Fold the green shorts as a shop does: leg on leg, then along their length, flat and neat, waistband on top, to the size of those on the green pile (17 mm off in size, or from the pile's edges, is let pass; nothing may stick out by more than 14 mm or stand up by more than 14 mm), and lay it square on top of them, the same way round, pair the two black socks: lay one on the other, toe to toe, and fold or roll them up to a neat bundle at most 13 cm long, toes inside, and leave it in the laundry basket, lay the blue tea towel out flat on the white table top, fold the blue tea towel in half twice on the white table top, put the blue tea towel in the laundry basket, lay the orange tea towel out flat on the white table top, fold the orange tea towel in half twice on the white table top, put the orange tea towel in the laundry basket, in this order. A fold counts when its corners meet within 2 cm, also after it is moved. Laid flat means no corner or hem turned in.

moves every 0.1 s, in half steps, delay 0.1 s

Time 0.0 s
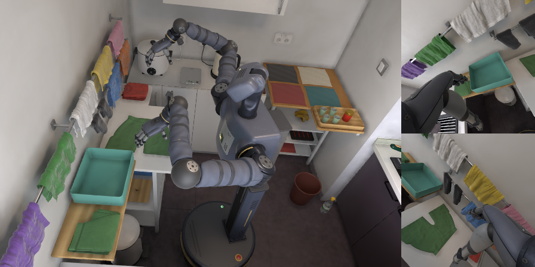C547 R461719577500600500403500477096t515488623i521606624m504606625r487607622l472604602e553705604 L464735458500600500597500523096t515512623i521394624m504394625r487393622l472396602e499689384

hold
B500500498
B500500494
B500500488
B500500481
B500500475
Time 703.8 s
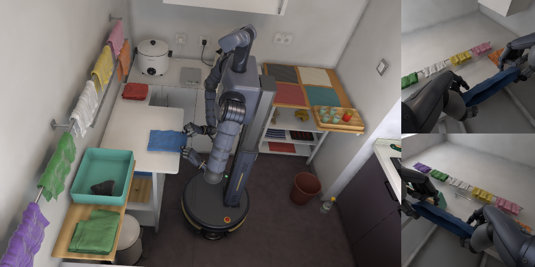C547 R499846569412531463472405488014t516527623i516567624m507544572r490541563l479539557e540794640 L498846535416531543528595486029t515484625i515423625m506457574r490460566l479461559e537795459

R515484500501500498500m500500497 L515484498
R513482499501500496500t500498501i500501501m500500497r500500497l500500498 L513484499499500498500
R508484500502500494500t499488502i499514502m499500505r500500505l500499505 L510482501497500495500
R504490499
hold
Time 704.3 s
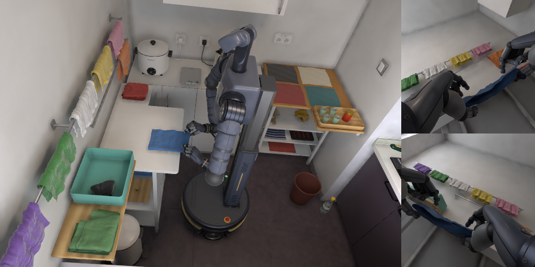C547 R502842569413533463469406487015t515525624i516567625m506543569r491540561l479539555e541792645 L501842535416534543530594485029t515484625i515423625m506457574r490460566l479461559e538793455

Rm500500502l500500501 L500500500
hold
L500500500
hold
Rt500502500i500498500 Lt500498500i500502500
R502500501 Lt500495500i500505500
R506502500499500502500 L501502502499500498500
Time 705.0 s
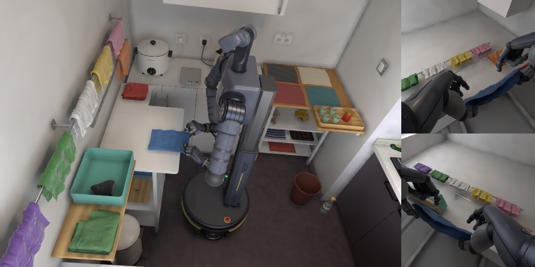C547 R503841569413534463469406487028t515517625i515577626m506543574r490541566l479539559e541792645 L501841535416534543530594484029t515484625i515423625m506457574r490460566l479461559e538793454

R508502500 L503502503t500495500i500505500
R509502498499500502500 L506502502499500498500t500495500i500505500
R507502498499500504500 L504502501499500496500i500505500
R507500498 L504502501t500495500i500505500
R508500500498500501500 L504502501499500498500t500495500i500505500
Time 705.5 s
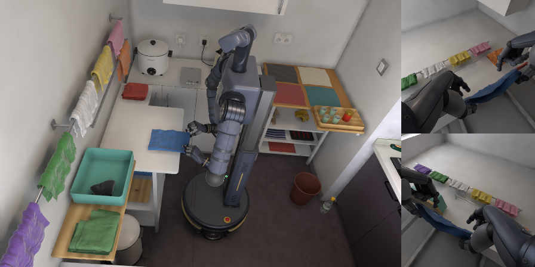C547 R504842569413532463471405487026t515518625i515576626m506543574r490541566l479539559e542793644 L502842536417536542533593484018t516476625i515431626m506457574r490460566l479461559e539793454

R508500502498500501500 L504502501499500498500t499495500i500505500
R508498500499500504500 L504500499499500498500t499495500i500505500
R508496500 L504500499499500498500t499495500i500506500
R508496500499500502500 L504500499497500497500t500495500i500506500
R508496500499500504500 Lt500494500i500506500
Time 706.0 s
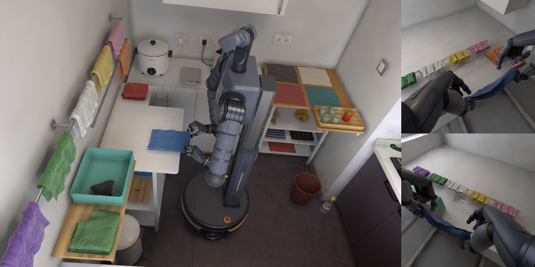C547 R506841569412529463473404489026t515518625i515576626m506543574r490541566l479539559e543793643 L503842536418539542535592483006t515469625i516439626m506457574r490460566l479461559e539793453

R506494500 L504500501499500498500t500494500i501506500
R504494499499500504500 L504500501499500496500t500494500i501506500
R504494501 Lt500494499i501506499
R504494499498500501500 L501500498499500498500t500494500i501507499
R504494499497500503500 L502500499499500498500t500493499i501507498
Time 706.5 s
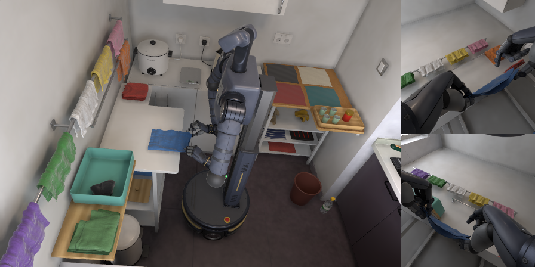C547 R508840569411526462476404489026t515518625i515576626m506543574r490541566l479539559e544794643 L504843536419542541537591481000t515462625i516446626m506457574r490460566l479461559e540792452

R502494499 L502500501499500498500t500492499
Lt500491497i501509497
R500498500 Lt502483493i503517493m500500497r500500497l500500498
Lt503475489i505525489
Lm500500497r500500497l501500497
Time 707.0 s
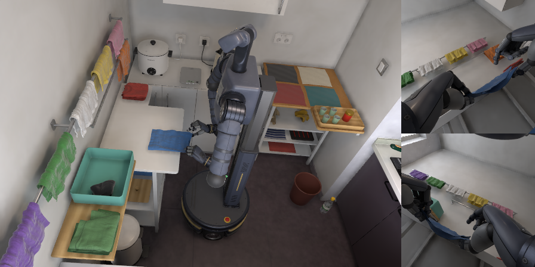C547 R509839569411525462477403491026t515518625i515576626m506543574r490541566l479539559e544794643 L505843536420544541539590480000t515460625i516447626m506456573r490460565l479461559e540792452

Li504525489m500500497r500500497
Lm500500497r500500497l501500498
Lm500500497r500500497l500500498
Lm500500497r500500497l500500498
Rt500503500i500496500 Lm500500497l500500498
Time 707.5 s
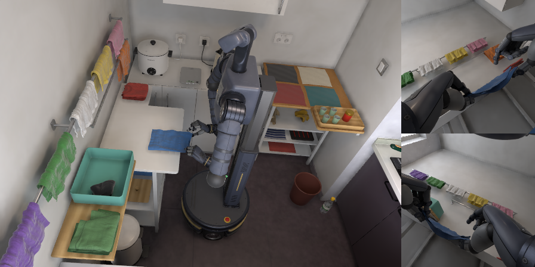C547 R509838569411525462477403491026t515518625i515576626m506543574r490541566l479539559e544794643 L504843536420544541539590480000t515461625i517448626m506456568r490460561l479460555e540792452

R498500499502500499500t500511500i500489500 Lm500500497r500499497l500499498
R496502501504500495500t500506499i500494499 Lm500500497l500499498
R494504500502500492500t500502499i500497499 Lm500499498
R494504500503500490500t500502499i500497499 Lm500499498r499499499l500499499
R494502500505500491500t501510498i501489498m500500498r500500499l500500499 Lm500499499
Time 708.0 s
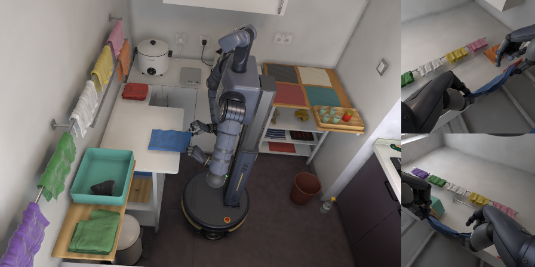C547 R508839569412528462474404489015t515525624i516568625m506543574r490541566l479539559e543793644 L504843536420544541539590480000t515461625i517448626m506456564r490459557l479459552e540792452

R494502500504500493500t500500501i499500500m500501500r499500500l500501500 Lr500499499
R494504500504500493500t500499500i499501500m500500501 Lr500498499
R492504500505500491500t500506499i500494499m500500499r500500499l500500499
R492502500503500490500t500501500i500501501m500499500r500500501l500499500
R492502500502500492500t501508499i501495499m500500499r500500499l500500499
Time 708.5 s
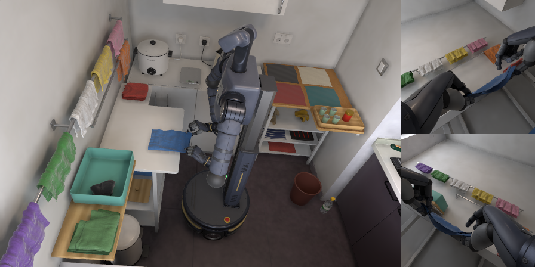C547 R506840569414536464467407485009t515529624i515563624m506544574r490541565l479539559e543791647 L504843536420543541539590480000t515461625i517448626m506455563r490457556l478459551e540792452

R496502501502500494500t500497501i500504501m500500501r500500501l500500501
hold
R500500500i499503501
hold
hold
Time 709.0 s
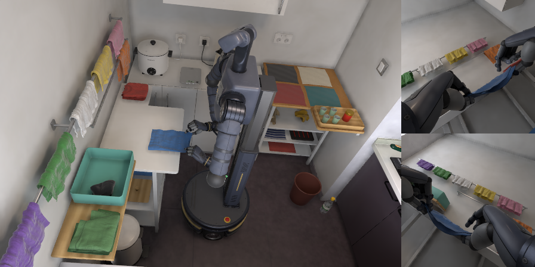C547 R505841569416540464463409484009t515530624i515564625m506543574r490540566l478539560e542790648 L505843536420544541539590480000t515461625i517448626m506455563r490457556l478459551e540792452

hold
R500502500t500505500i500495500
R502504501502500499500
Rt500505500i501495500
R502504501501500498500t500504500i501495500
R502504501501500498500t500504500i501495500
R500504500501500496500t499504500i500495500
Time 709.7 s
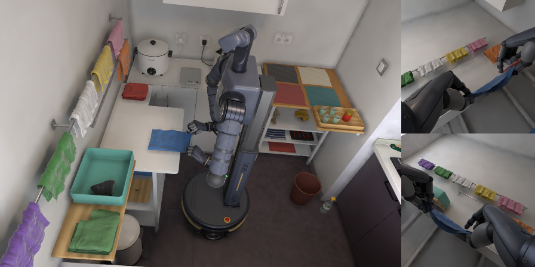C547 R505842569416542465462409483001t515535624i516558626m506543574r490540566l478539560e542791648 L505843536420544541539590480000t515461625i517448626m506455563r490457556l478459551e540792452

R499504502t499504500i500495500
R501504502501500498500t500504500i501495499
R502502501t500505500i501494499
Rt500507499i501494498
Rt500508499
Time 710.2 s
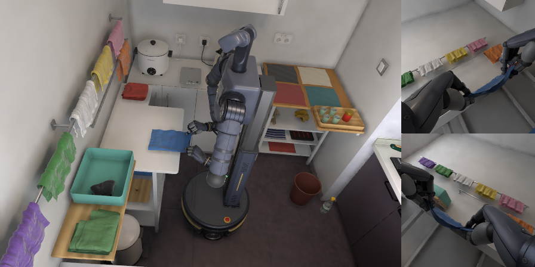C547 R506843569417543465460410483000t515538625i517553626m506543574r490540566l478539560e543790648 L504843536420544541539590480000t515461625i517448626m506455563r490457556l478459551e540792452

Rt501506498
Rt502514495i503485495m500500498r500500498l501500498
Rt503521491i504477491m500500497r500500497
Rt503524490i504475489m500500497l501501497
Rt502525489m500500497r500500497
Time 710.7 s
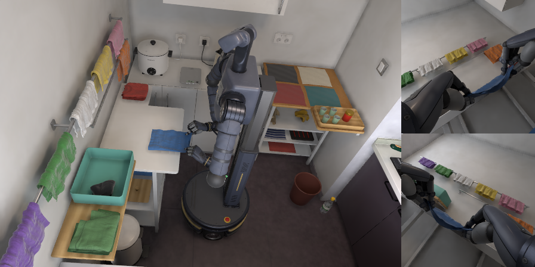C547 R506843569417544465460410483000t515539625i518552626m506543572r490540564l479539558e543790648 L504843536420544541539590480000t515461625i517448626m506455563r490457556l478459551e540792452

Rm500500497r500500497l501500498
Rm500500497r500500497l500500498
R500498500m500500497r500500497l500500498
R496492501501500496500m500500497l500500498 L496492499499500496500
R489486501501500490500m500500497r500501497l500501498 L490484499499500489500
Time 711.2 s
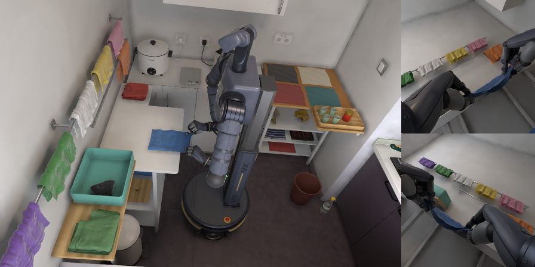C547 R506843569417544465460410483000t515539625i517552626m506544568r490540560l479540555e543790648 L504843536420544541539590480000t515461625i517448626m506455563r490457556l478459551e540792452

R485476502500500485500m500500497l500501498 L484476500498500485500
R481470501499500481500r500501498l500501498 L481472501499500481500
R477468502498500477500m500501498r500501498 L477468500500500477500
R475470501499500475500l500501499e480468534 L475468499499500475500
R475472501499500473500m500501499r499501499 L475470499499500473500
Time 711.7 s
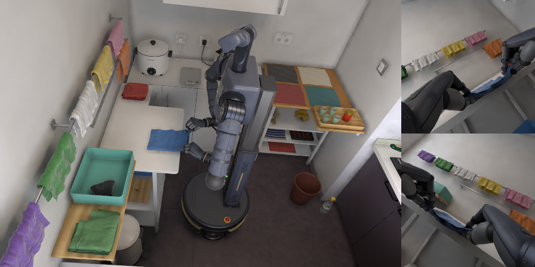C547 R502837569425555465447417483000t515539625i517552626m506544564r490542557l478541552e540785655 L501837536427556540552583480000t515461625i517448626m506455563r490457556l478459551e538787445

R475472501499500473500r499501499 L475474501499500473500
R474472503499500473500 L475474501499500473500
R476474504497500472500r500501500 L475474501499500473500
R477476502497500472500 L475476499499500473500
R475476501499500475500 L475476499499500473500
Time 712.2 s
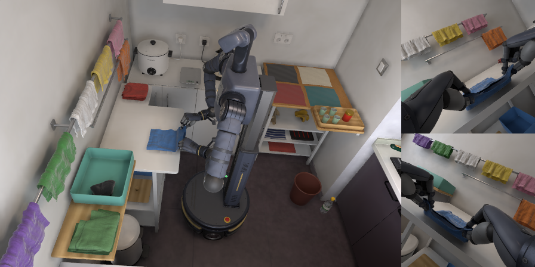C547 R496830570441572464428433484000t515540625i517552626m506545563r490543556l478542551e536776663 L494830536444572540571567479000t515461625i517448626m506455563r490457556l478459551e534780437

R477476502499500475500 L477476500499500473500e475476487
R477476502499500473500t503525490 L477476500499500475500
R479476500499500473500 L477476500499500475500
R479476500499500473500e472468513 L477476500497500472500
R481476501499500473500e468466512 L479476500498500470500
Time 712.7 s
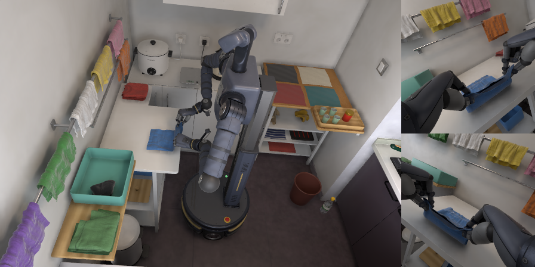C547 R490824570460584463413452484000t515540625i517552626m506545563r490543556l478542551e532769668 L489824536463584539585548479000t515461625i517448626m506455563r490457556l478459551e528774433

R481478503499500473500 L479478500499500473500
R479482500499500473500 L479482500499500473500
R479484500499500473500 L479484500499500473500
R477488502499500473500 L477488502497500472500
R476494504500500471500 L475494501497500472500
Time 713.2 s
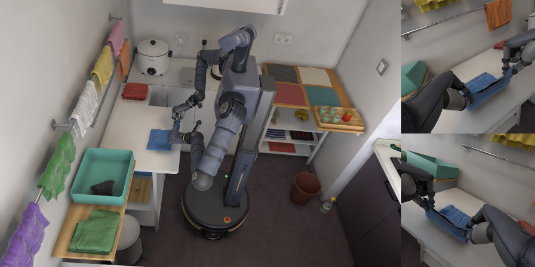C547 R485819570482591463404475484000t515540625i516552626m506545563r490543556l478542551e524761670 L484819536486591539595524478000t515461625i517448626m506455563r490457556l478459551e520767432

R474500503498500470500 L473500501499500473500
R472504503497500472500 L471504500499500473500e459470505
R470506502499500473500 L469506500500500471500
R468510502499500473500 L467510499498500470500
R468512502499500473500e457468484 L469514500497500472500
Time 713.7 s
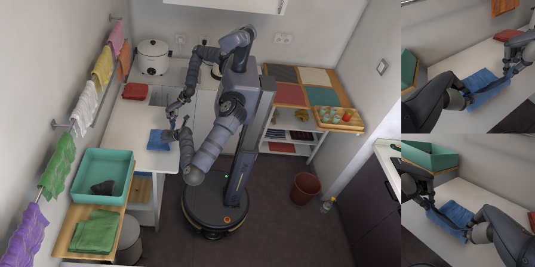C547 R479819571506592462401500484000t515540625i516552626m506545563r490543556l478542551e516753670 L477819536509592538598500478000t515461625i517448626m506455563r490457556l478459551e509760433

R468516502499500473500 L469516500499500473500
R468520502500500471500 L468520502499500473500
R468524502500500471500 L466524501499500473500
R468526502499500473500 L466526501499500475500
R472528503500500477500 L469526500499500475500
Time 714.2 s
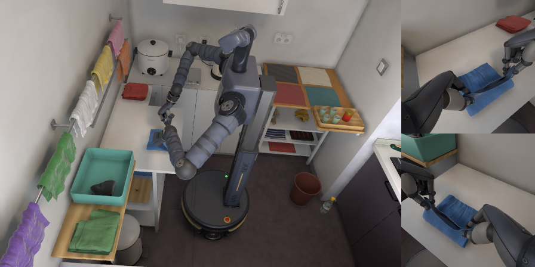C547 R472824571530587461405525484000t515540625i516552626m506545563r490543556l478542551e505746665 L470824536532587537594475478000t515461625i517448626m506455563r490457556l478459551e500756438

R477524502499500481500 L477524502500500479500
R483518502500500485500 L484518500498500485500
hold
R498502501 L498502499
L502500501
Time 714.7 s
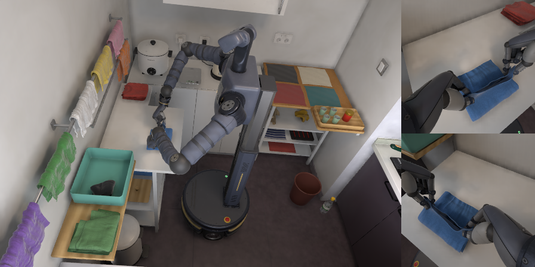C547 R466829571543581461410539484000t515540625i516553626m506545563r490543556l478542551e499743659 L464829536546581536589460478000t515461625i517448626m506455563r490457556l478459551e495755443

hold
hold
R492502500499500496500 L492502500501500496500
R484504500500502492500 L484504500500500492500
R479504500501502490500e482492483 L477506502500498492500
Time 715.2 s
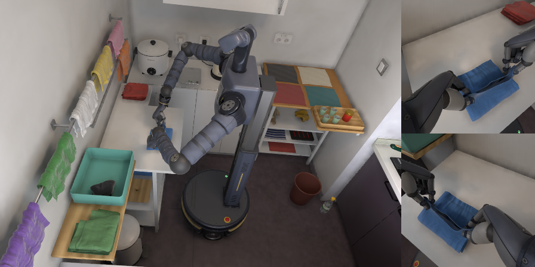C547 R466829571543581461410540484000t515540625i516553626m506545563r490543556l478542551e498743659 L464829537546581536589459478000t515461625i517448626m506455563r490457556l478459551e495755443

R479506502501500490500e482490483 L477506502500498492500
R479506502501500490500 L479504502500500492500
R481504501500500492500 L481502501500500492500
R490502499499500496500 L489502501
hold
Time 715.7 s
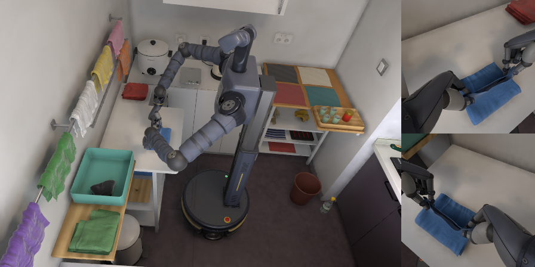C547 R461831571550577461414548485000t515540625i516553626m506545563r490543556l478542551e494742654 L458831537552577537585452479000t515461625i517448626m506455563r490457556l478459551e492755447

hold
R500498500
hold
hold
hold
R499500502
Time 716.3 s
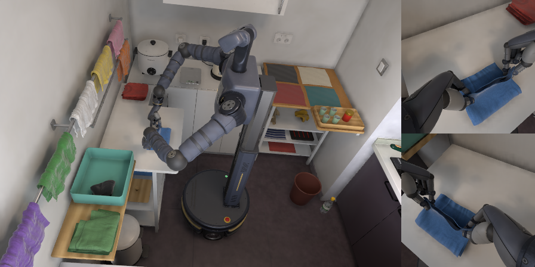C547 R460831571551577460414549485000t515540625i516553626m506545563r490543556l478542551e494742654 L458831537553577537585452479000t515461625i517448626m506455563r490457556l478459551e491755448

hold
hold
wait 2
R500500500501500498500
R496502499501500496500 L496502499499500496500
R490508499500500494500 L488508499498500491500e488498515
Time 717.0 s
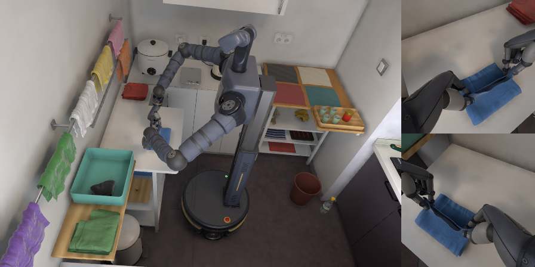C547 R460831571551576460414549485000t515540625i516553626m506545563r490543556l478542551e494742654 L458831537553576537585451479000t515461625i517448626m506455563r490457556l478459551e491755448

R485514500499500489500 L481514501499502489500e483500522
R483516502499500487500 L481516501499502489500
R483516502499500489500 L481514501499500489500
R485514500499500489500 L481514501499500489500
R488510499500500492500 L487510501500500492500
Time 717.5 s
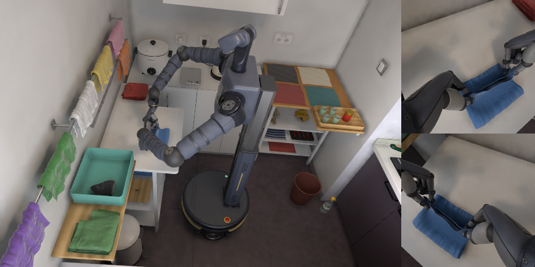C547 R456834571558571460419557484000t515540625i516553626m506545563r490543556l478542551e492746650 L454834537561571536579443479000t515461625i517448626m506455563r490457556l478459551e488756453

hold
hold
L500500500
hold
L500500500
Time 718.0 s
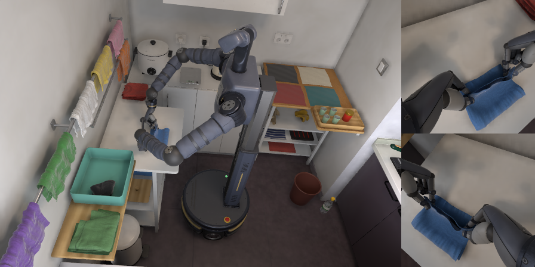C547 R455835571560569460421559484000t515540625i516553626m506545563r490543556l478542551e491748648 L452835537562569536578441479000t515461625i517448626m506455563r490457556l478459551e487757455

hold
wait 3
R502500501t503524490
R502500499499500502500t502515494i503485494m500500503r500499502l500499501 L501498502t501483493i502515493m500501503r500501502l500500501
R502502499t501500498i500503499m500499506r500500504l501499503 L502500501499500502500t500499497i499497499m500501506r500501504l500501503
R502500501499500504500t500488499i498514500m500497509r500498508l501497506e498492501 L502500501499500504500t500510499i498485501m500502508r500503507l501502507
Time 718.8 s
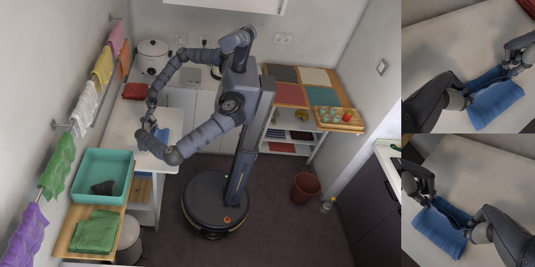C547 R455835571559570460421559484000t515540625i518553626m506545564r490542557l478541552e492748648 L453835537562570536578441479000t515461625i516448626m506456564r490457557l478459552e487757455

R501500502501500504500t500486500i497514499m500499508r500499505l501498507e499490504 L501500496501500504500t500513500i498485500m500500505r500502507
R503498505501500504500t500487500m500500503 L502498494501500504500t500512501i499488500m500500503r500501505
R504498509500500506500t500495500i499503499m500501502r500500502l500500502 L503496490500500506500t500505500i500497499m500500502l500500502
R500496515499500510500r500500502l500500501 L501494488500500508500m500500502r500500502
R501496519501500513500i500499500m500500502 L499496481501500513500m500500502
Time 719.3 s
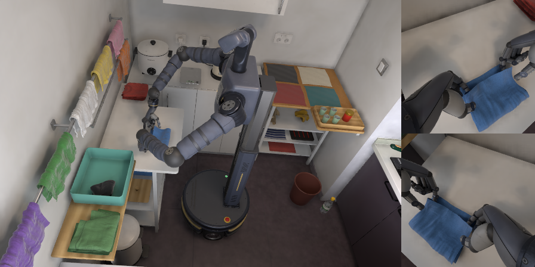C547 R456835573556573460418555484014t515526624i515567625m506543573r490541564l478539559e492746650 L453835536559573536581445479013t515473624i515433625m507457572r490460565l479461559e488756453

R500496523501500513500r500499501 L498498477500500515500m500500502
R499498525500502515500r500499501 L497498474502500515500
R498498529501500519500t500501500 L495498472502500517500
R500496531502500523500 L496496470500500523500
R504492532501500527500 L500492469501500527500
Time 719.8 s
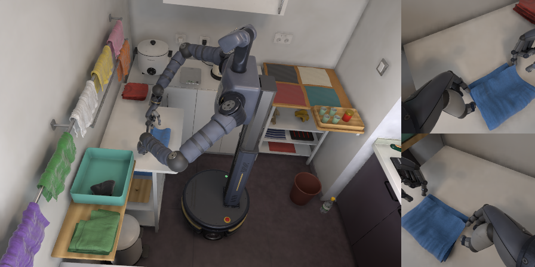C547 R455835579544581461410542485013t515527624i515566625m506543574r490540566l478539559e496744656 L451834529547580536588458479013t515473624i515433625m507457574r490460566l479461559e492755446

R510484530500500531500 L507484469502500532500
R516474525501500534500 L512474472503500536500
R519464520502500538500 L517464478502500538500e546492453
R519460515501500535500 L519460484501500535500
R510472509500500523500e539506525 L512472493502500521500
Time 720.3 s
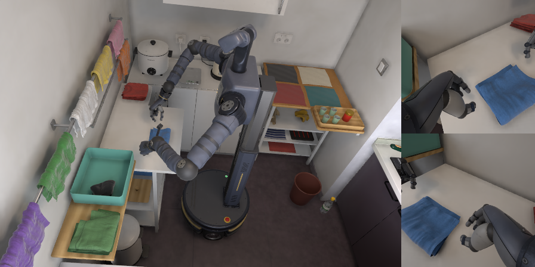C547 R457829586518590461402513485012t515528624i515566625m506543574r490540566l478539559e509744668 L453828522520591537597487478013t515473624i515433625m507457574r490460566l479461559e503753434

R501490502 L503490497
hold
hold
R500500500
hold
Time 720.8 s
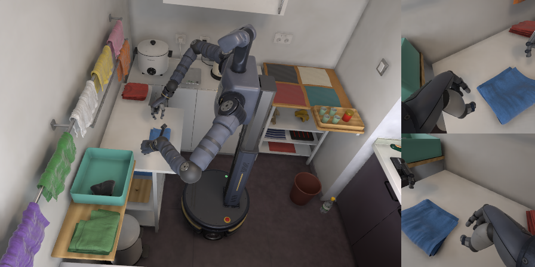C547 R457826587512591461401507485012t515528624i515566625m506543574r490540566l478539559e513745671 L453826521515591538597493478013t515473624i515433625m507457574r490460566l479461559e507753431

R504498501 L504498501
R504500501
R502500501
L500500500
hold
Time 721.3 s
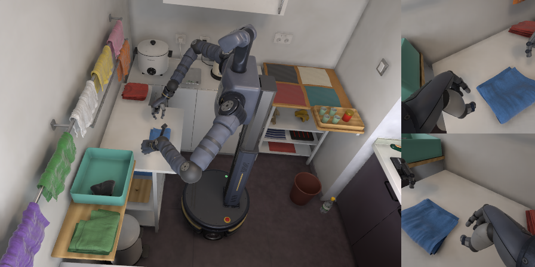C547 R458826587512591461401507485012t515528624i515566625m506543574r490540566l478539559e514745672 L454826521515591538597493478013t515473624i515433625m507457574r490460566l479461559e507753431

hold
R507500496 L509500505
R515500490 L518500511499500502500
R526500482 L528500518
R533498478 L537500523
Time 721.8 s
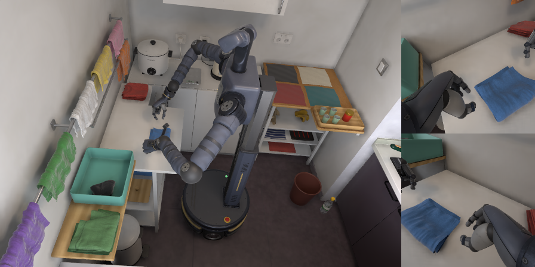C547 R460826586512591461401507485012t515528624i515566625m506543574r490540566l478539559e514746672 L456826523514592538597494478013t515473624i515433625m507457574r490460566l479461559e507754431

R536500475502500501500 L543502524
R537500473 L543502526
R535500470 L540502528
R535500470 L540504530
R533502470 L540506530
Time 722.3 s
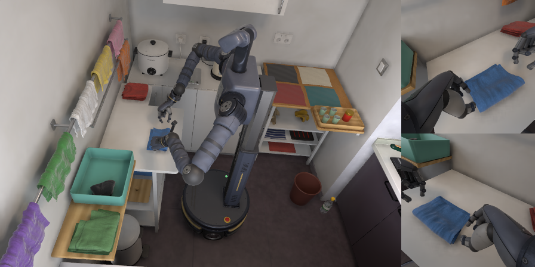C547 R470826579512592462401506485012t515528624i515566625m506543574r490540566l478539559e516751671 L467826530514592538597494478013t515473624i515433625m507457574r490460566l479461559e510759432

R533506470 L540510530
R531512469e496522484 L536514529e500522516
R527514468e494522484 L532516527
R520514474e495520486 L525514521
R515510481 L519512515
